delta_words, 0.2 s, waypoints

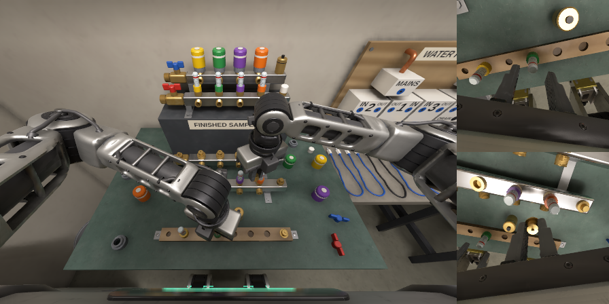R 79 378 230, 0 100 0, 90 0 43, 16. L -32 436 105, 0 100 0, 91 0 -42, 39. Base. Head 0 50. Camera 1330, 0 77 64, 100 0 0

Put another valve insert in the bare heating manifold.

R left 11 up 11 away 36 tipaway 0 close 16 L right 0 B500500500 E500499
